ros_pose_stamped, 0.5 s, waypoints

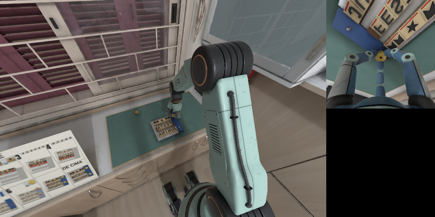R 461 -83 58, 0 0 -100, 98 21 0, 21, tips 0 -18 146, 17 9 146, -16 8 146. Base. Camera 49 179 685, 60 -26 -75, -40 -92 0
pose: {position: {x: 0.4612, y: -0.0832, z: 0.0583}, orientation: {x: 0.628, y: 0.778, z: 0.000, w: 0.001}}
gripper: {position: 0.0209}
thumb: {thumb_x: 0.0000, thumb_y: -0.0181, thumb_z: 0.1457}
index: {index_x: 0.0167, index_y: 0.0086, index_z: 0.1459}
middle: {middle_x: -0.0163, middle_y: 0.0085, middle_z: 0.1459}
base: {forward: 0.0000, left: 0.0000, turn_left: 0.000}

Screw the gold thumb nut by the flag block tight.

pose: {position: {x: 0.4611, y: -0.0827, z: 0.0582}, orientation: {x: 0.956, y: 0.293, z: 0.002, w: 0.000}}
gripper: {position: 0.0062}
thumb: {thumb_x: 0.0000, thumb_y: -0.0111, thumb_z: 0.1427}
index: {index_x: 0.0058, index_y: 0.0033, index_z: 0.1409}
middle: {middle_x: -0.0068, middle_y: 0.0032, middle_z: 0.1415}
base: {forward: 0.0001, left: 0.0000, turn_left: 0.000}
